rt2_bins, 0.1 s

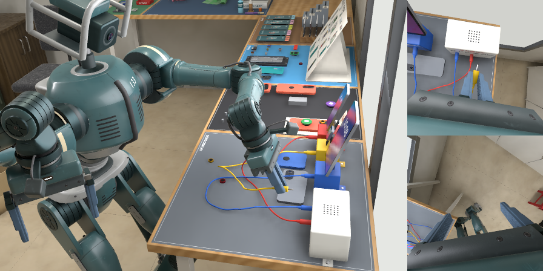R 375 -420 314, 0 -1 -100, -50 -86 1, 110. L 580 44 152, 40 10 -91, 23 -97 -1, 12. Base. Camera 936 -747 818, -50 69 -51, 83 55 -7

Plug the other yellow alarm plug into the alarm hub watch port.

0 128 128 128 128 128 128 0 135 120 112 127 133 132 255 128 128 128
